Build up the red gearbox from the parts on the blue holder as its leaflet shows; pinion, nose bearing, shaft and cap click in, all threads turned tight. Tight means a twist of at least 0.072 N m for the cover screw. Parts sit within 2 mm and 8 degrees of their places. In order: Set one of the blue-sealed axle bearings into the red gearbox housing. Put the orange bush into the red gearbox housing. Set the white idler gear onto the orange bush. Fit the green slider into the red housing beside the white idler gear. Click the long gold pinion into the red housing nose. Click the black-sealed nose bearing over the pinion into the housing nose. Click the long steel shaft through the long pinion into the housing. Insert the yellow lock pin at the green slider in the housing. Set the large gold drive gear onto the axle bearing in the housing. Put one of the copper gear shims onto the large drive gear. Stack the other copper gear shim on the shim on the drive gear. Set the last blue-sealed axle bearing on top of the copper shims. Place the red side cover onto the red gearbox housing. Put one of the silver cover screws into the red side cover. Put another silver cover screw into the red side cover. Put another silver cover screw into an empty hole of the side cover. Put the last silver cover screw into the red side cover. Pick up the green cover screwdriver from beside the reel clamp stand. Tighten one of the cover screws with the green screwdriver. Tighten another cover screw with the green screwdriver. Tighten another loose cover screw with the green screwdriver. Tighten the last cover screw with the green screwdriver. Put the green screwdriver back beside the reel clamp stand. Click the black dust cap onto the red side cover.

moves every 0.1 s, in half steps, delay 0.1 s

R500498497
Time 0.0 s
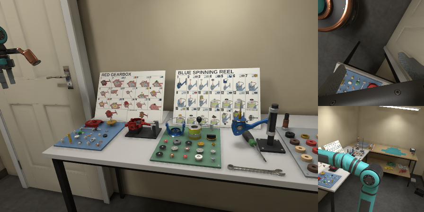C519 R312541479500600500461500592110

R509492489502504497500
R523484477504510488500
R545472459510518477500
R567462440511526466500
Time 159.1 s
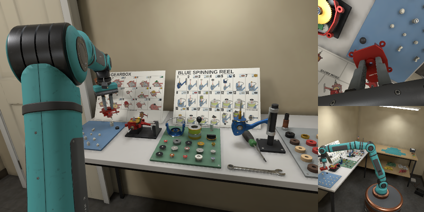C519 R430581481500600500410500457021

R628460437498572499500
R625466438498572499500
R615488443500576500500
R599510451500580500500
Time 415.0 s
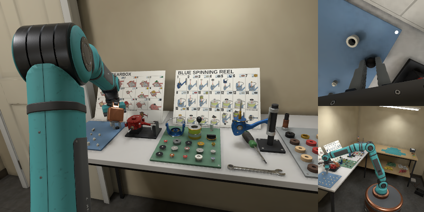C519 R436607478500600500593500538020

R505434496500496500500
R512422491500490500500
R535418481500484500500
R559418470500478500500
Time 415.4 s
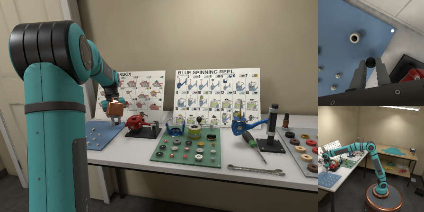C519 R436601478500600500592500539020

R583426458500478500500
R598434452500478500500
R603448449500478500500
R599462451500478500500
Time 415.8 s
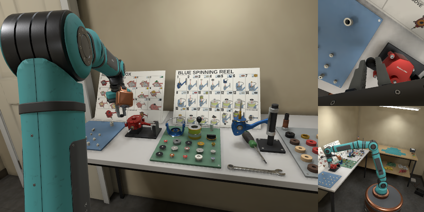C519 R447587472500600500587500550020

R576488461500480500500
R548508474501482498500
R524516486
R511512493
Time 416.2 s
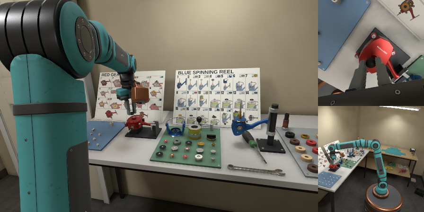C519 R460584466499600500580500560020

hold
hold
hold
R501502498
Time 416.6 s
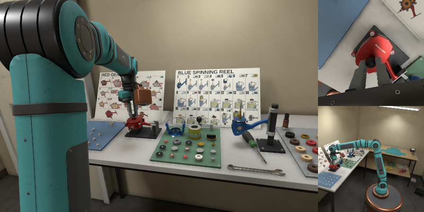C519 R461586465500600500579500562020

R503508500
R503514500
R501516498
R501518498
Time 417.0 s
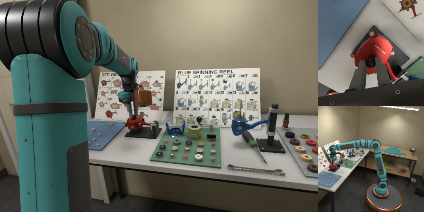C519 R462587465500600501579500562020

R501522498
R501524498
hold
hold
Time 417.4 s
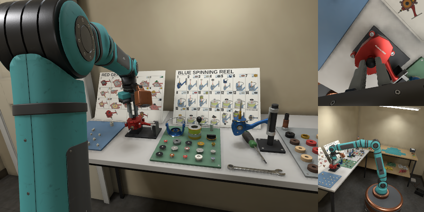C519 R461587465500600501579499562020

R501512498
R501504498
R501498498
R501494498
R501492498
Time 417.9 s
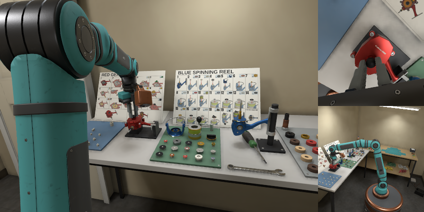C519 R461587465500600500579500562020

hold
R501492498500500500500
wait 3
R501492498500500500510
R501492498500500500508
hold
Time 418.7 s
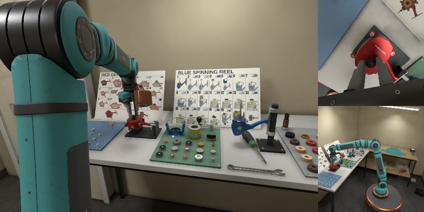C519 R461587465500600500579500562029

hold
hold
hold
R501478498
R501456496
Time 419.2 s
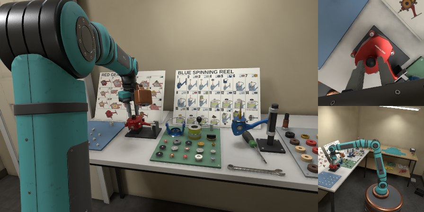C519 R461586465500600500579500562028

R498424486
R495404474
R489396456
R486400441500500500540
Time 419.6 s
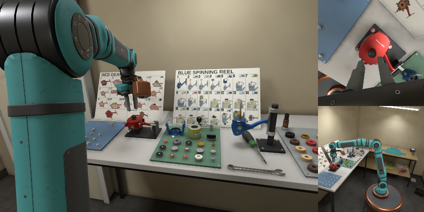C519 R461575463500600500579500562028

R484418439500500500540
R486438446500500500540
R491462465500500500540
R496480482500500500534
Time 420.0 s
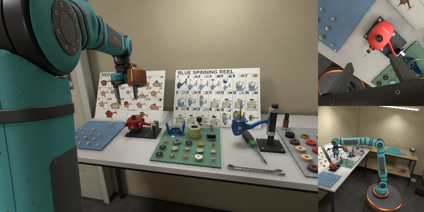C519 R459563455500600500579500562087

hold
hold
hold
hold
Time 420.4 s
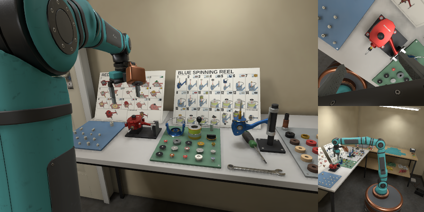C519 R458562454500600500579500562110

hold
hold
hold
hold
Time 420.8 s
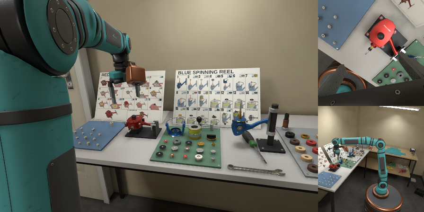C519 R458562454500600500579500562110

hold
hold
hold
hold
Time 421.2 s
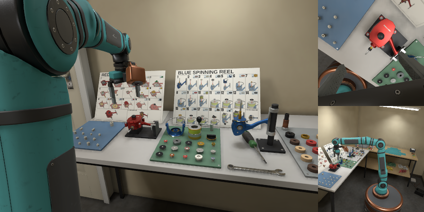C519 R458562454500600500579500562110

done
